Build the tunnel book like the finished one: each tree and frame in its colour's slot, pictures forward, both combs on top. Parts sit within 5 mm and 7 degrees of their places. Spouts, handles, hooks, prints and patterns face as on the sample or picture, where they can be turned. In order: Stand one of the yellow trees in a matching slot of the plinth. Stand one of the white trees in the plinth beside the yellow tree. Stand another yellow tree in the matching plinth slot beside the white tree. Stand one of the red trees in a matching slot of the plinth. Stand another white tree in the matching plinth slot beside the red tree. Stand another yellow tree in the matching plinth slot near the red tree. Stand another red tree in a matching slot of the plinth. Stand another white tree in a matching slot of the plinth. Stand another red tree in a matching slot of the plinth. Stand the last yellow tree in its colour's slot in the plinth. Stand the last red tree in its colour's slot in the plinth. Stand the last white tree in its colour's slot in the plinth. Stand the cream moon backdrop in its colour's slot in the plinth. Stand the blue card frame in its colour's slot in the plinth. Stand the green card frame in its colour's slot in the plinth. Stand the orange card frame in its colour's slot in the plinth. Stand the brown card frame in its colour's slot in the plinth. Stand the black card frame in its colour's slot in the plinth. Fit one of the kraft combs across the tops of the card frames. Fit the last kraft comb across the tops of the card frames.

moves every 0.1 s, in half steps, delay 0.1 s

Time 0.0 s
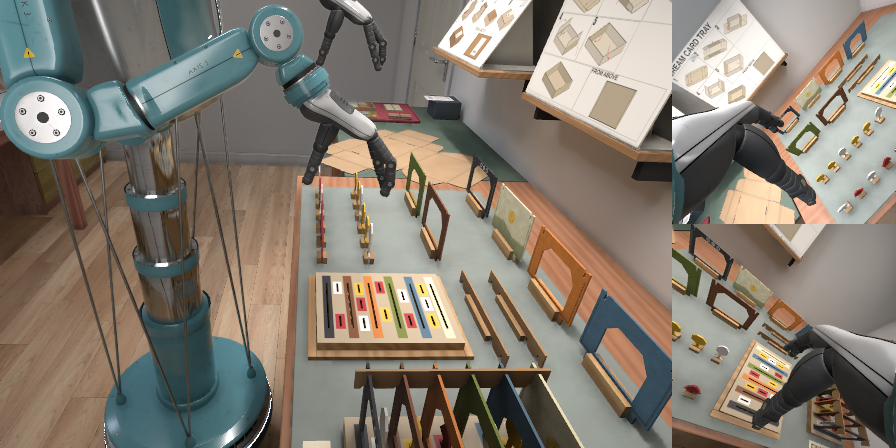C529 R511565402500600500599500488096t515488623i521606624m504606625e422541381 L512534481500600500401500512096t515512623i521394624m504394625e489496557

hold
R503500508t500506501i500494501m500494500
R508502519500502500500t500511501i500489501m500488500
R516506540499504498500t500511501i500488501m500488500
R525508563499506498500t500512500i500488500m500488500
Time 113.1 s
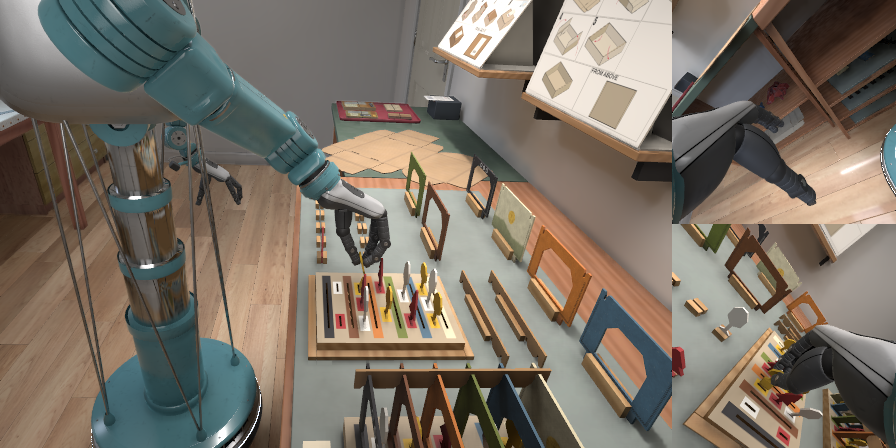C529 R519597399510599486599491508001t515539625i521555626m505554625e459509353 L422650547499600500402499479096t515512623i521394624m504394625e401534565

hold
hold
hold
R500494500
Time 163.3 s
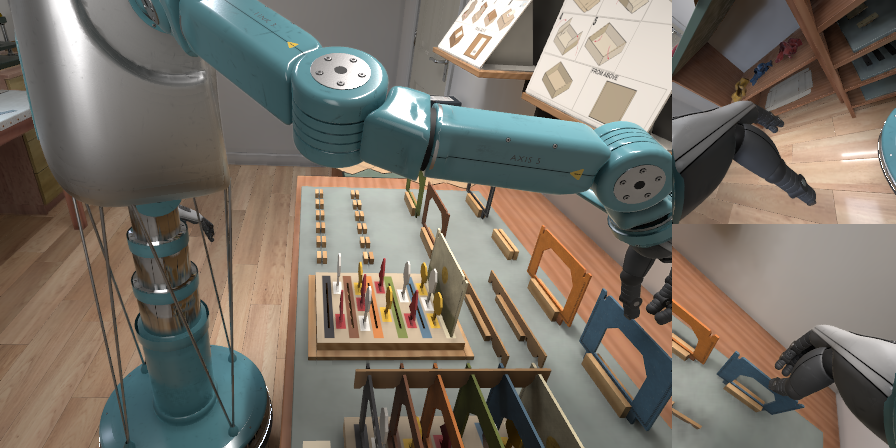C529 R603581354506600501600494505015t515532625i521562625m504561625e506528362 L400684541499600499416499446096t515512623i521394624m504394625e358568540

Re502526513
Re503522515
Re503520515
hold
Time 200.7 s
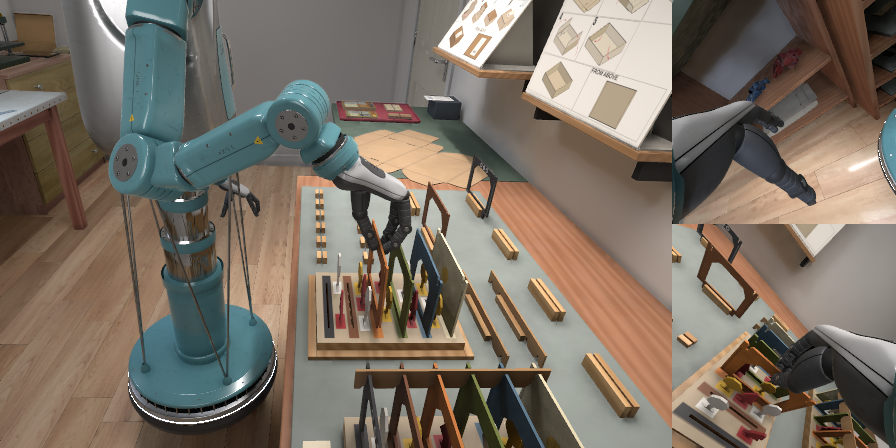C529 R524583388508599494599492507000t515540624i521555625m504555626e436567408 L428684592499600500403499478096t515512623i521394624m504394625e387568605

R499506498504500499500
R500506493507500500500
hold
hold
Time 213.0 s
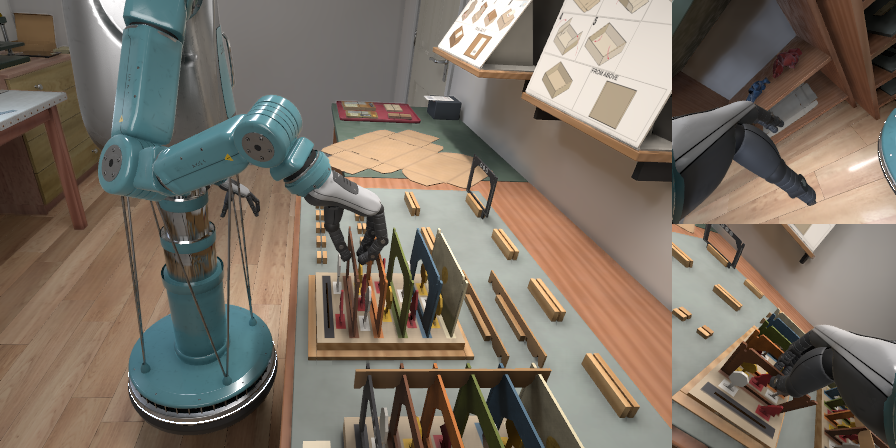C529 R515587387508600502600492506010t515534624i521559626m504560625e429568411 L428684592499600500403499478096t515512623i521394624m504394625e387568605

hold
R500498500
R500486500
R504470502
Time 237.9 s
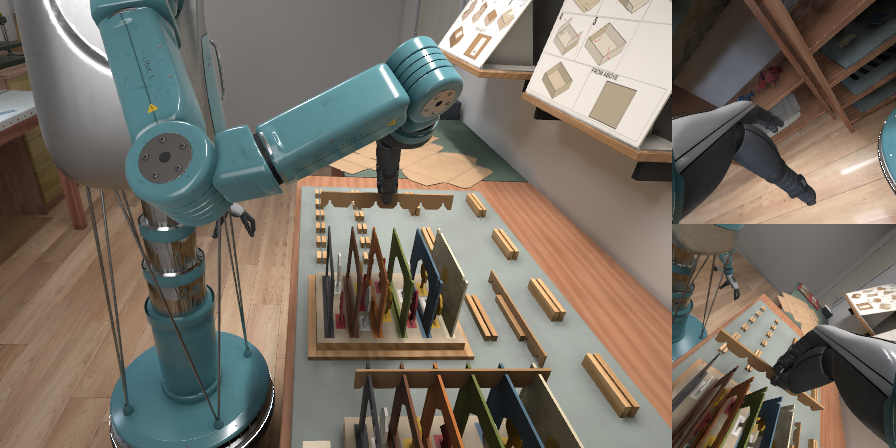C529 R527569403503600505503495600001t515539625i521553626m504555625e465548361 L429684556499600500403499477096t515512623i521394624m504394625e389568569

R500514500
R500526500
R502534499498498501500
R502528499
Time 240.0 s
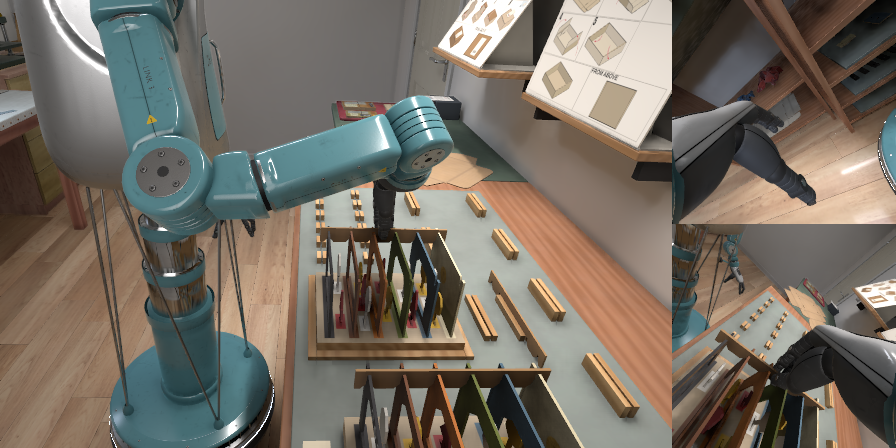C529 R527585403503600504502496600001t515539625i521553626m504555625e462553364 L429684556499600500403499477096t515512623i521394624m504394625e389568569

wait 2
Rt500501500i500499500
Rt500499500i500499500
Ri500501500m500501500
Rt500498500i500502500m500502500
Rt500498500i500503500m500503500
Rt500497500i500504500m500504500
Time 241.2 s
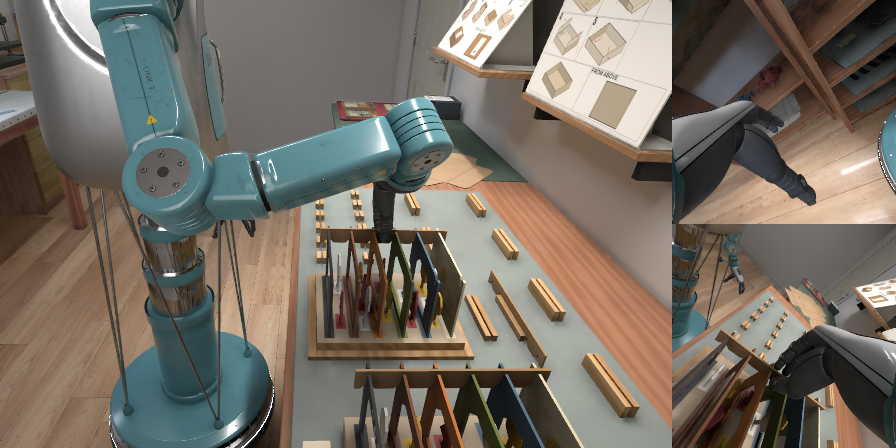C529 R527585403503600504502496600014t515532624i521561626m504561625e462553364 L429684556499600500403499477096t515512623i521394624m504394625e389568569

R500492500
R500480500
R506468498500504500500
R515462494500508500500
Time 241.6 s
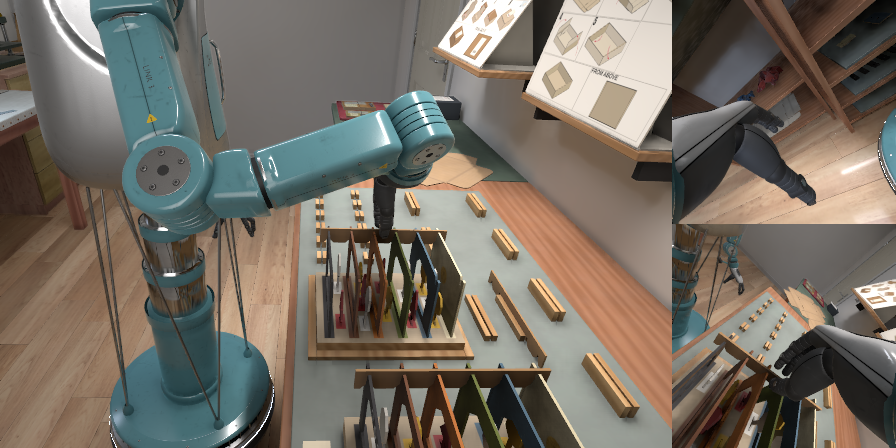C529 R528583403503600504502496600014t515532624i521562626m504562625e462552363 L429684556499600500403499477096t515512623i521394624m504394625e389568569

R524466493500516500500
R533478491500526500500
R539490489500534500500
R543496489501538502500
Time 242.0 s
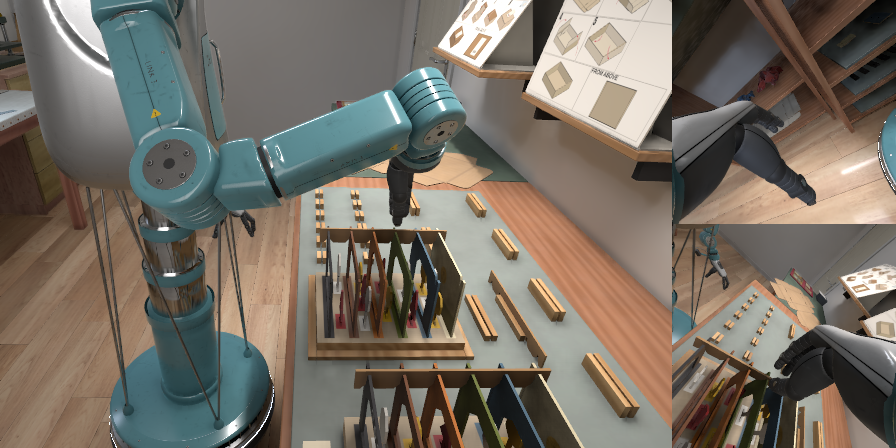C529 R533577401503600504517496598014t515532624i521562626m504562625e465550363 L429684556499600500403499477096t515512623i521394624m504394625e389568569

R545500487500538503500
R547500486498536501500
R547500486498536501500
R548500488500538500500
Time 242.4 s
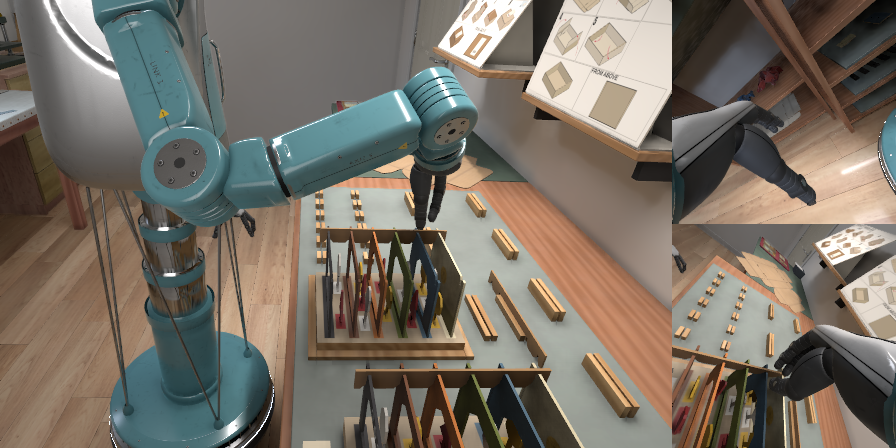C529 R543576398502600503543497590014t515532624i521562626m504562625e467550364 L430684556499600500403499477096t515512623i521394624m504394625e389568569

R548500488500538500500
R548500488500536500500
R546500489498536501500
R545500487498538501500
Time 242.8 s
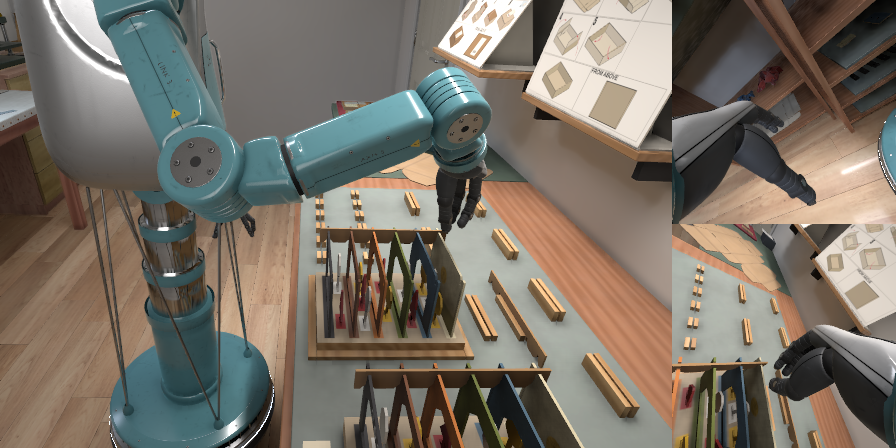C529 R553577395502600502566497575014t515532624i521562626m504562625e471550367 L429684556499600500403499477096t515512623i521394624m504394625e389568569

R547498486500538500500
R548500488500536500500
R548502488498536501500
R547500486498538501500
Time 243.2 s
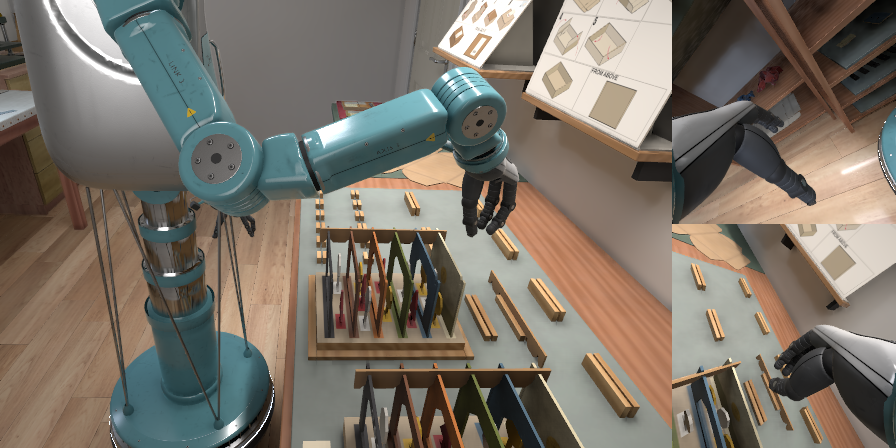C529 R563577393501600501584498554014t515532624i521562626m504562625e476550370 L429684556499600500403499477096t515512623i521394624m504394625e389568569

R547498486498538501500
R548500488499536498500
R546502489499536498500
R542504490498536501500
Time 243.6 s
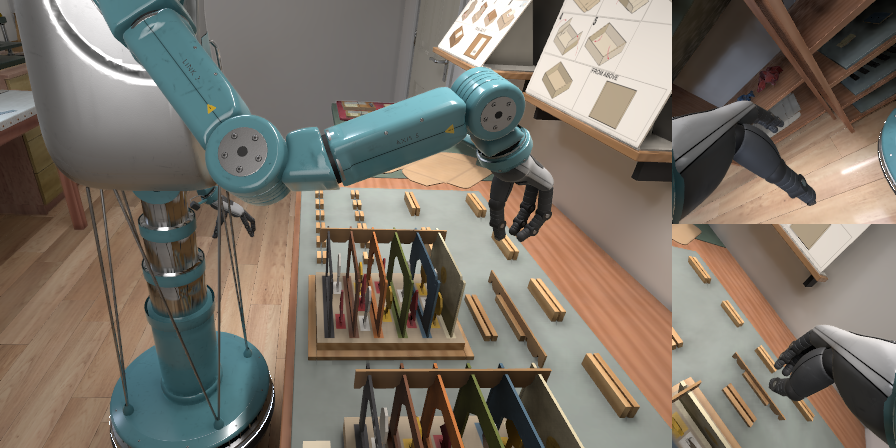C529 R574577390501600501596499529014t515532624i521562626m504562625e482549374 L429684556499600500403499477096t515512623i521394624m504394625e389568569

R536510489498534501500
R531520492500528500500
R524540493500518500500
R515568497
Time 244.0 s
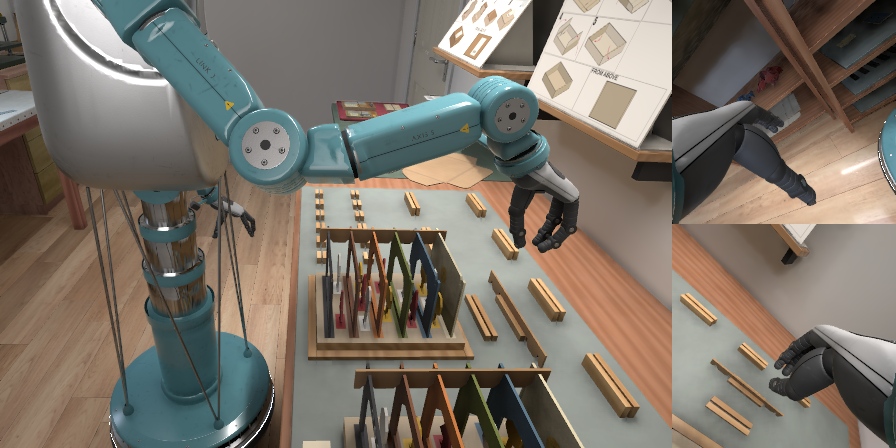C529 R581580388500600500600500506014t515532624i521562626m504562625e487548380 L429684556499600500403499477096t515512623i521394624m504394625e389568569

R506588498
R500594500
R499580498
R500556500
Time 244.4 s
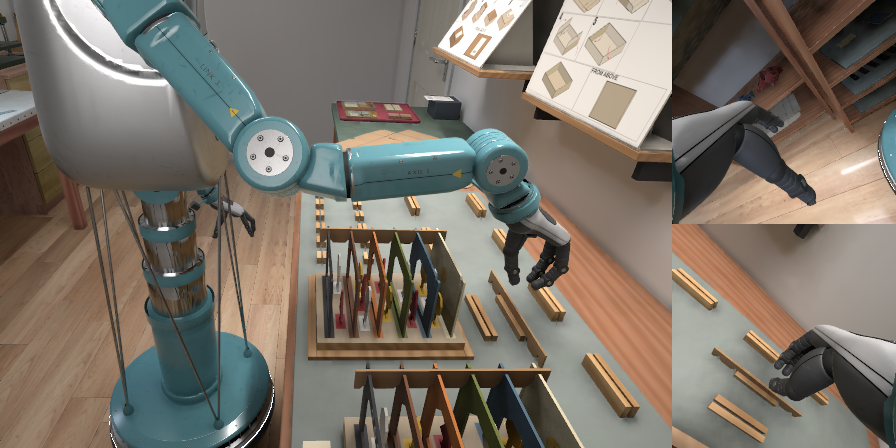C529 R582598388500600500600500505014t515532624i521562626m504562625e487551384 L430684556499600500403499477096t515512623i521394624m504394625e389568569

R500530500
hold
hold
hold
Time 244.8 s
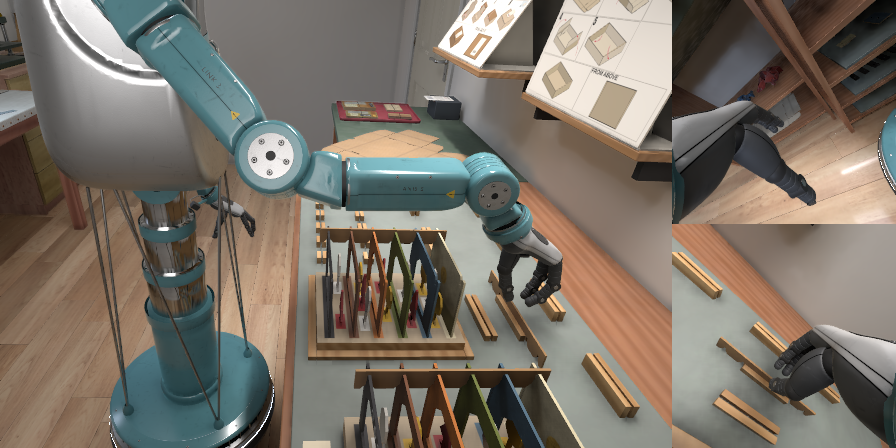C529 R582604388500600500600500505014t515532624i521562626m504562625e487552386 L429684556499600500403499477096t515512623i521394624m504394625e389568570

hold
R502512499
R503524500
R501530502
R500526500
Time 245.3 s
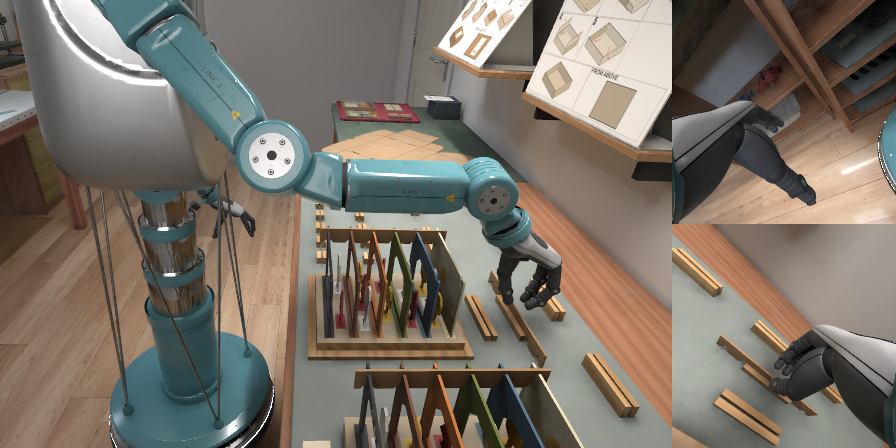C529 R583606388500600500600500505014t515532624i521562626m504562625e487553387 L429684556499600500403499477096t515512623i521394624m504394625e389568569

R500516500
R500506500
hold
Rt500502500i500495499m500498500
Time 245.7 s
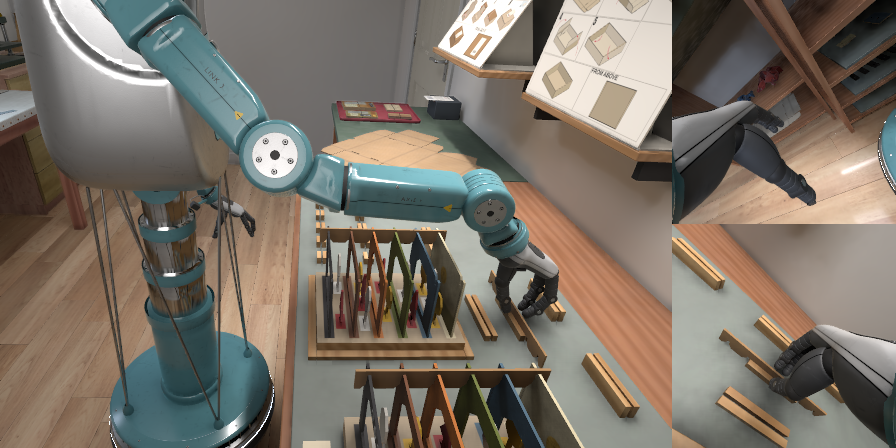C529 R583610388500600500600500505014t515532624i521562626m504562625e488553388 L430684556499600500403499477096t515512623i521394624m504394625e389568569

Rt500504500i500493499m500496500
Rm500496500
Rt500503500i500495500m500495500
Rt500503500i500496500m500495500
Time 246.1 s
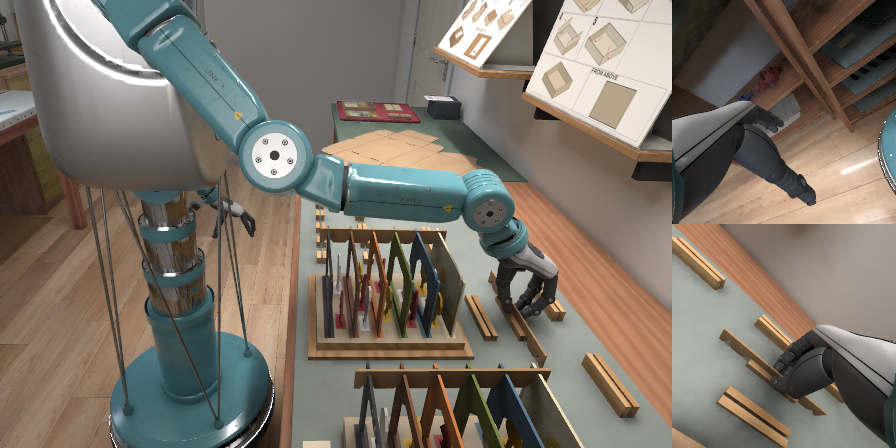C529 R583610388500600500600500505006t515535624i521556625m504558625e487553388 L429684556499600500403499477096t515512623i521394624m504394625e389568569

Rt500503500i500496500m500495500
Rt500503500i499500500m500495500
Rt500502500m500496500
Ri499497499m500500499
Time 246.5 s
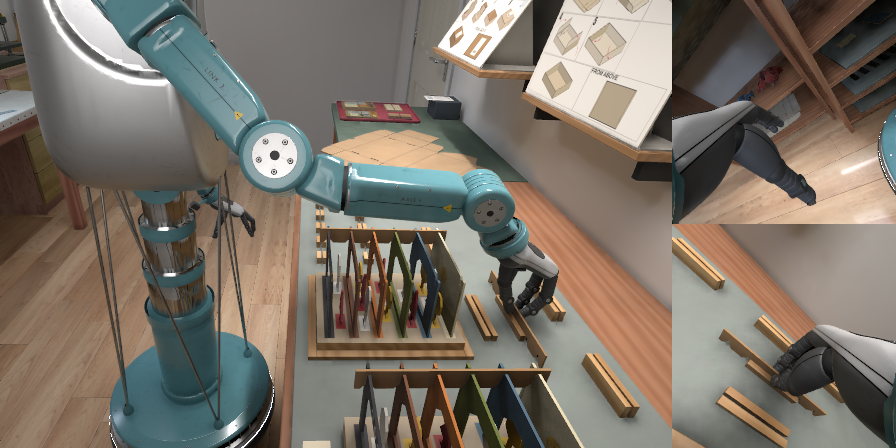C529 R583610388500600500600500505001t515537624i521554626m504553626e487553388 L429684556499600500403499477096t515512623i521394624m504394625e389568569

Ri500497499
R500500500
R500494500
R500484500
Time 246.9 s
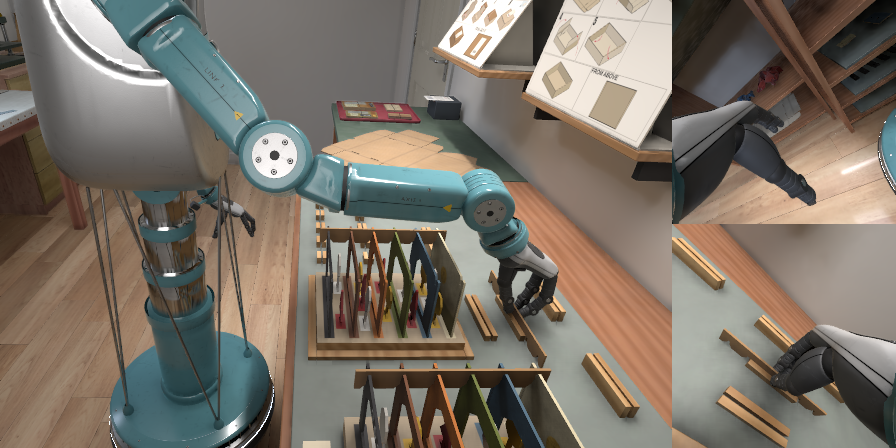C529 R583610388500600500600500505001t515537624i521553625m504554625e487553388 L429684556499600500403499477096t515512623i521394624m504394625e389568569

R500474500
R500466500
R500468500
R502478499
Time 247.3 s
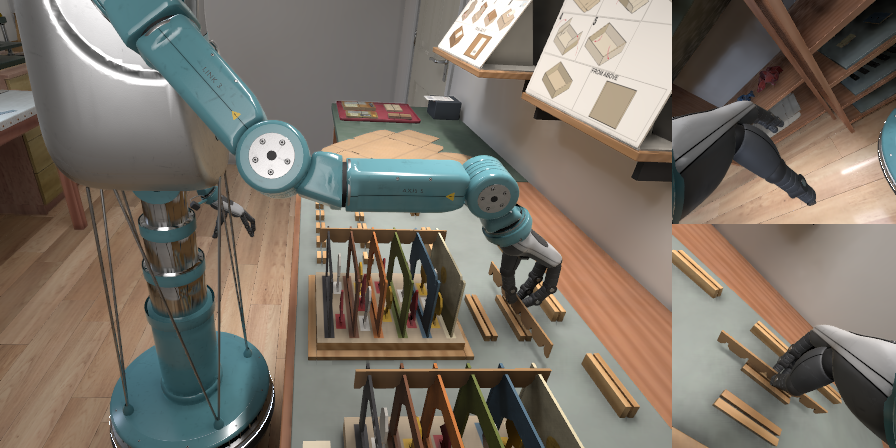C529 R583604388500600500600500505001t515537624i521553625m504554625e487553386 L429684556499600500403499477096t515512623i521394624m504394625e389568569

R502490499
R500496500
hold
hold
R500488500
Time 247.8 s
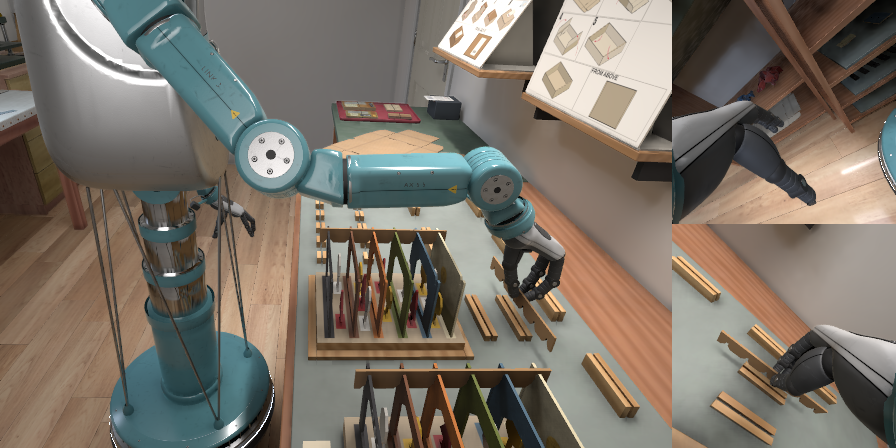C529 R583602388500600500600500505001t515537624i521553625m504554625e487552386 L429684556499600500403499477096t515512623i521394624m504394625e389568569

R500470500
R497440500
R493420497
R481416494
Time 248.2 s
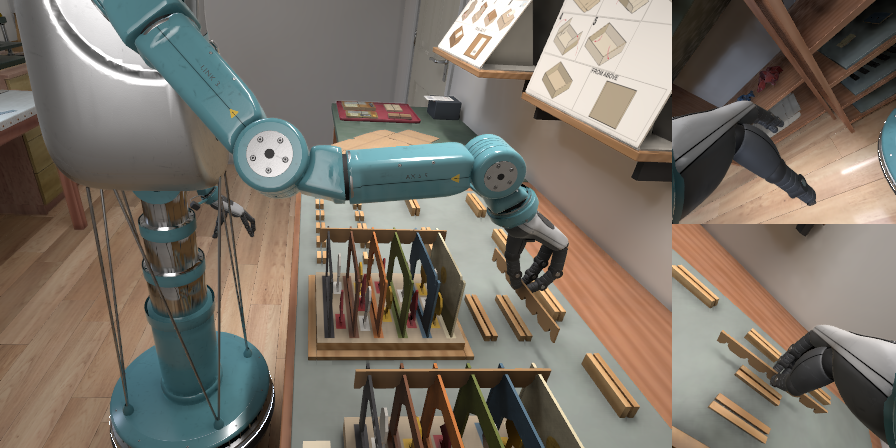C529 R582595388500600500600500505001t515537624i521553625m504554625e487551384 L430684556499600500403499477096t515512623i521394624m504394625e389568569

R470426492
R469446490500488500500
R473466490500476500500
R474478491501468502500
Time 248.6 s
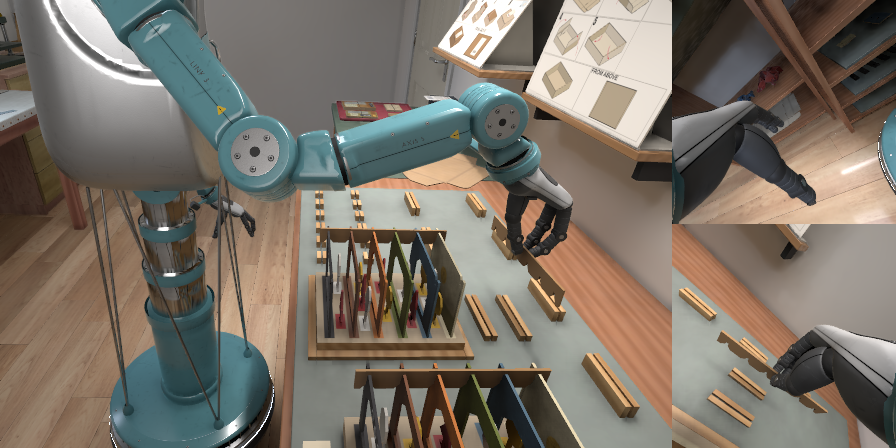C529 R577579386501600500600499508001t515537624i521553625m504554625e484549377 L429684556499600500403499477096t515512623i521394624m504394625e389568569

R473484493500466503500
R469486490498464501500
R466488490500462500500
R465490488501462502500
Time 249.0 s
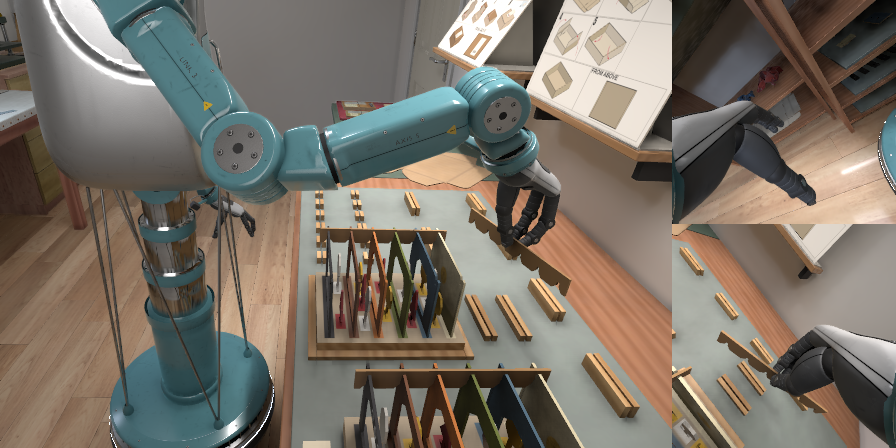C529 R571575384500600499595500532001t515537624i521553625m504554625e481547372 L430684556499600500403499477096t515512623i521394624m504394625e389568569

R462492488501462502500
R459496487501464502500
R456498487501464502500
R455500485498462501500
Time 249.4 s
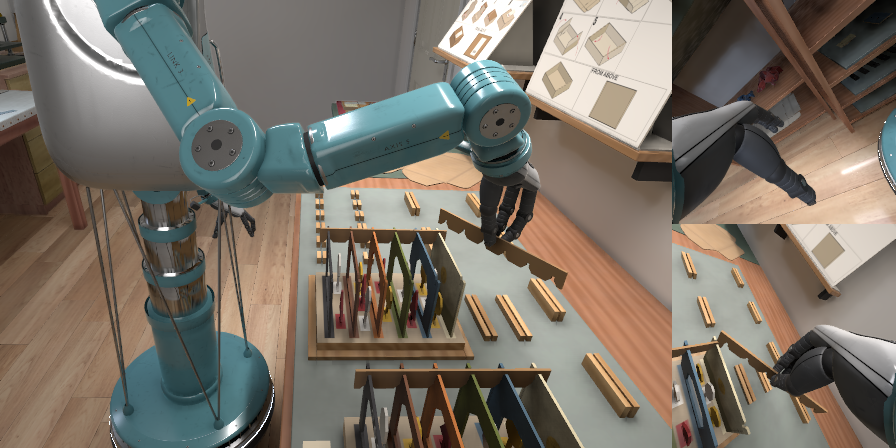C529 R563574382500600500582500557001t515537624i521553625m504554625e477545367 L430684556499600500403499477096t515512623i521394624m504394625e389568569

R455502485498462501500
R455500485501464502500
R452500488501464502500
R444500483500464503500
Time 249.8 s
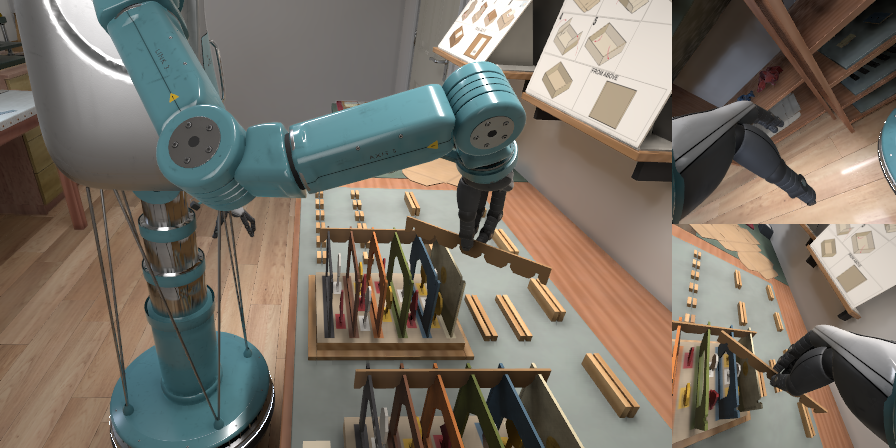C529 R553574379500600499563501578001t515537624i521553625m504554625e473544362 L429684556499600500403499477096t515512623i521394624m504394625e389568569

R437502481500464503500
R440502481500464500500
R444504483500464500500
R451504486500464503500
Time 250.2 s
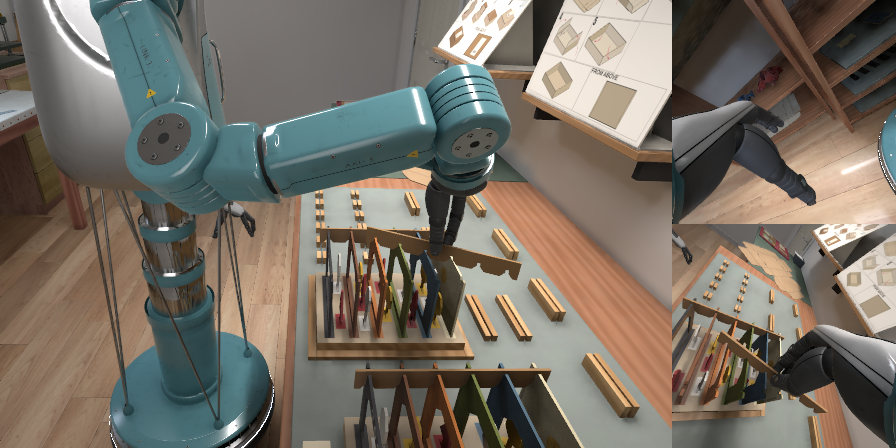C529 R541574375500600499540501592001t515537624i521553625m504554625e467542358 L429684556499600500403499477096t515512623i521394624m504394625e389568570

R459504487500464503500
R467508489500464503500
R474508491501466502500e502480489
R482508496500472500500e502478489
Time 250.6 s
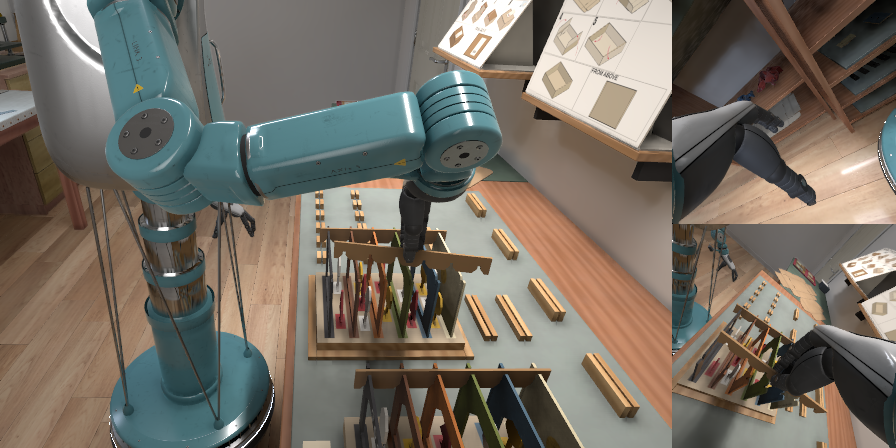C529 R531575372499600498514502599001t515537624i521553625m504554625e464541356 L429684556499600500403499477096t515512623i521394624m504394625e389568570

R489510498500480500500e501484492
hold
hold
hold
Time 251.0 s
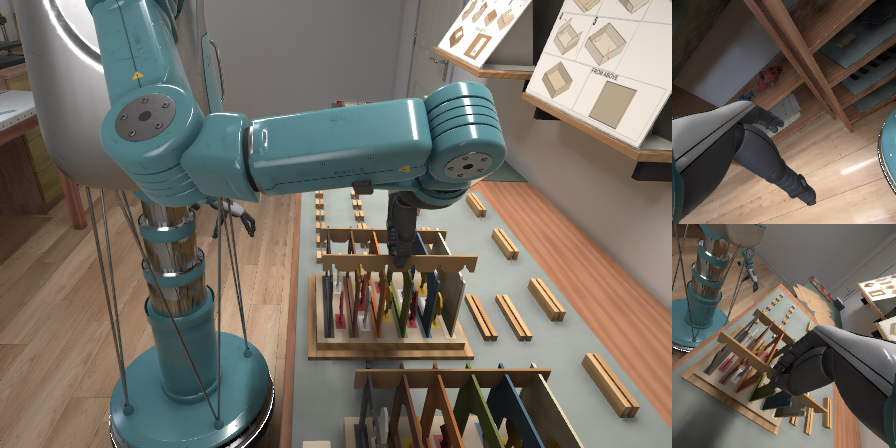C529 R529577371499600498499502600001t515537624i521553625m504554625e464538354 L429684556499600500403499477096t515512623i521394624m504394625e389568570

hold
R499508498498500501500
R499514498
R500518500
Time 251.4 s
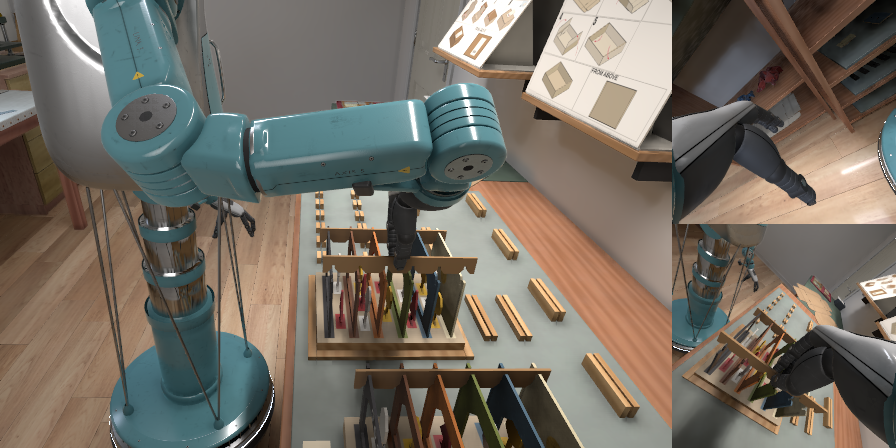C529 R529578371499600498499502600001t515537624i521553625m504554625e464538354 L429684556499600500403499477096t515512623i521394624m504394625e389568570

R500520500
R500520500
R500518500
R500516500
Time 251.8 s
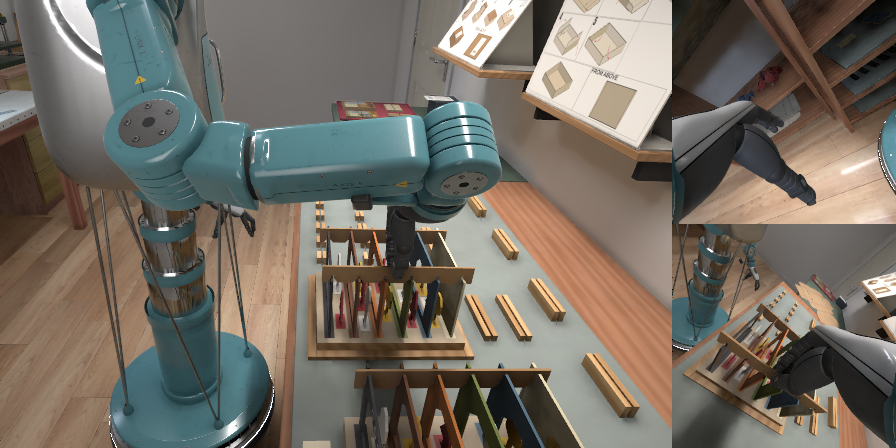C529 R529582371499600498499502600001t515537624i521553625m504554625e464539355 L429684556499600500403499477096t515512623i521394624m504394625e389568570

R500516500
R500514500
R500512500
hold
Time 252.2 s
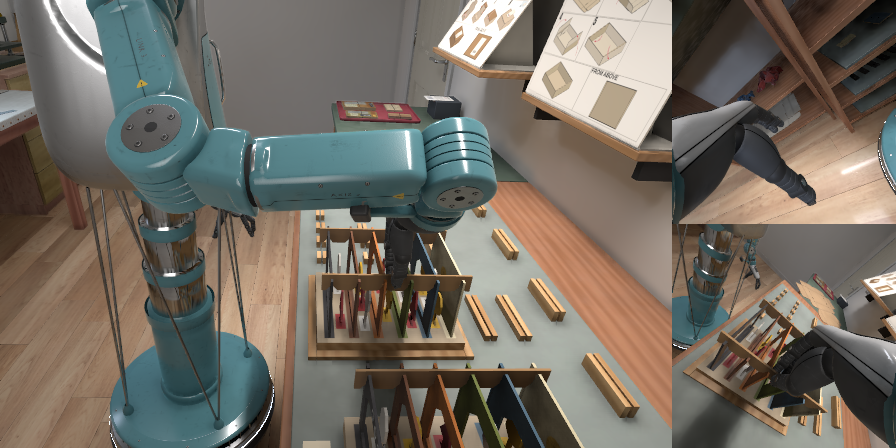C529 R529585371499600498499502600001t515537624i521553625m504554625e464540355 L429684556499600500403499477096t515512623i521394624m504394625e389568570

hold
hold
hold
Rt500501499i500499500
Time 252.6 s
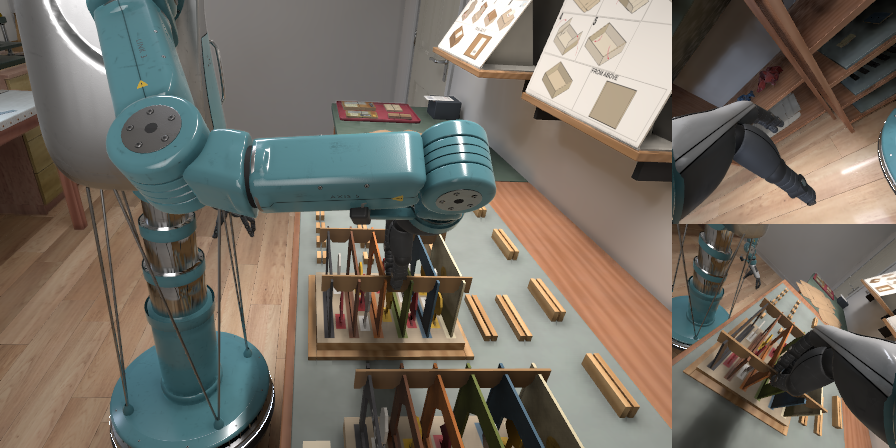C529 R529585371499600498499502600001t515537624i521553625m504554625e464541356 L429684556499600500403499477096t515512623i521394624m504394625e389568570

Rt500499500i500499500
Ri500501500m500501500
Rt500498500i500502500m500502500
Rt500498500i500503500m500503500
Rt500497500i500504500m500504500
Rt500496500i500507500m500505500
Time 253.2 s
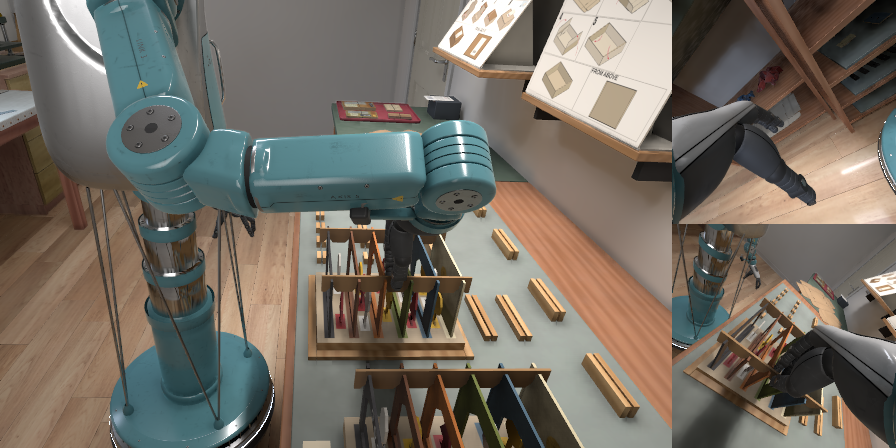C529 R529585371499600498499502600004t515535624i521554625m504556625e464541356 L429684556499600500403499477096t515512623i521394624m504394625e389568570

Rt500497500m500505500
Rm500503501
hold
R502494499
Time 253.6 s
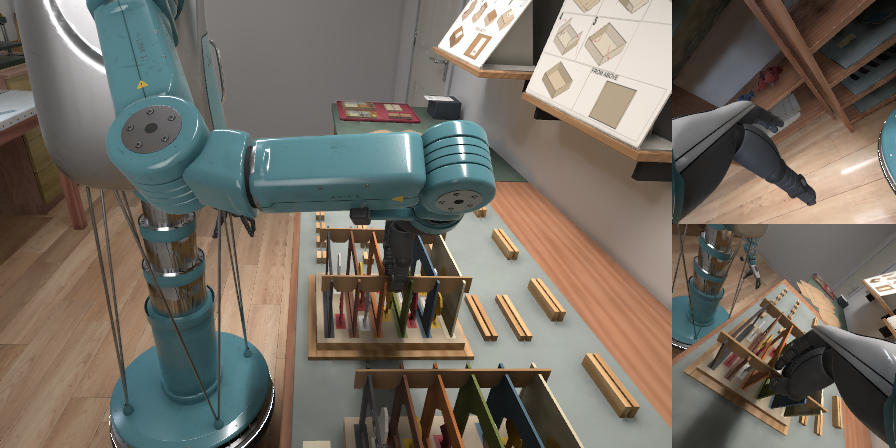C529 R529585371499600498499502600014t515532624i521561625m504561625e464541356 L429684556499600500403499477096t515512623i521394624m504394625e389568570

R502482499
R498460501
R494434502
R475426506t500495500i500506500m500506500e476464473
